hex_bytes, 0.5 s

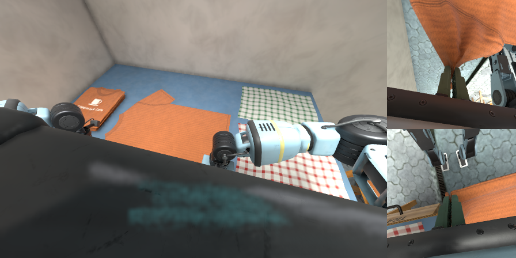R 78 553 137, -7 97 -24, -96 0 27, 4. L -387 485 182, -9 94 -32, 97 0 -25, 6. Base. Head 14 54. Camera 1425, 0 81 58, 100 0 0

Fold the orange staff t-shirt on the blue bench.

6DC80C71D80C93B7FCFE2A6980559F7FD6A2804EFC800800800800800
